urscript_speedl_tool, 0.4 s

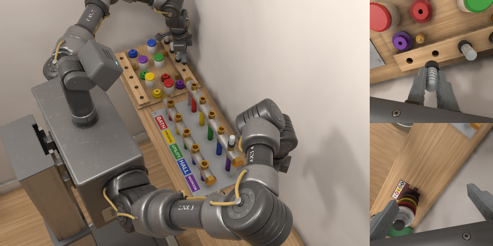R 206 1035 565, 0 100 0, 34 0 94, 110. L -15 1312 1287, 13 99 -2, 11 0 99, 17. Base. Camera 1422, -1 81 59, 100 1 0

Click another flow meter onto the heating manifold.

speedl(in_tool([0.000, 0.000, 0.000, 0.00, 0.00, 0.00]), a=5) # right
rq_move(0) # right
speedl(in_tool([-0.103, -0.179, -0.169, 0.00, 0.00, 0.09]), a=5) # left
rq_move(235) # left
set_base([0.000, 0.000, 0.000])
